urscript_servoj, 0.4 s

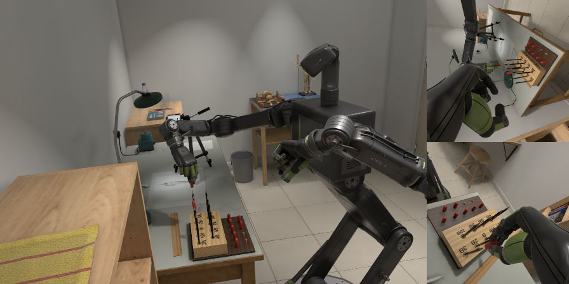R joints 74 35 -57 66 105 -98 -75, 526 -189 234, 0 0 -100, -30 95 0, 3, tips 15 37 125, 23 54 125, 6 55 126, -10 43 56, -22 42 51. L joints 39 85 -7 122 127 -70 -81, 373 262 401, 65 -18 -74, 28 96 2, 10, tips 18 -29 106, 18 -64 108, 7 -44 74, -10 -40 66, -21 -39 60. Torso joints 413. Base. Camera 788 1033 837, -27 -90 -34, -94 32 -8
servoj([1.2995, 0.6037, -1.0007, 1.1470, 1.8331, -1.7138, -1.3091]) # right
rq_move(247) # right
set_thumb([0.015, 0.037, 0.125]) # right
set_index([0.023, 0.054, 0.125]) # right
set_middle([0.006, 0.055, 0.126]) # right
set_ring([-0.010, 0.043, 0.056]) # right
set_little([-0.022, 0.042, 0.051]) # right
servoj([0.6798, 1.4841, -0.1150, 2.1363, 2.2137, -1.2264, -1.4161]) # left
rq_move(230) # left
set_thumb([0.018, -0.029, 0.106]) # left
set_index([0.018, -0.064, 0.108]) # left
set_middle([0.007, -0.044, 0.074]) # left
set_ring([-0.010, -0.040, 0.066]) # left
set_little([-0.021, -0.039, 0.060]) # left
set_torso([0.413])
set_base([0.000, 0.000, 0.0000])

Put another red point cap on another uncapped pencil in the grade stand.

servoj([1.2784, 0.6056, -1.0016, 1.1478, 1.8241, -1.6996, -1.3234]) # right
rq_move(255) # right
set_thumb([0.015, 0.047, 0.122]) # right
set_index([0.022, 0.049, 0.123]) # right
set_middle([0.006, 0.048, 0.122]) # right
set_ring([-0.011, 0.043, 0.056]) # right
set_little([-0.021, 0.041, 0.051]) # right
rq_move(229) # left
set_index([0.018, -0.064, 0.107]) # left
set_middle([0.006, -0.043, 0.074]) # left
set_base([0.000, 0.000, 0.0001])
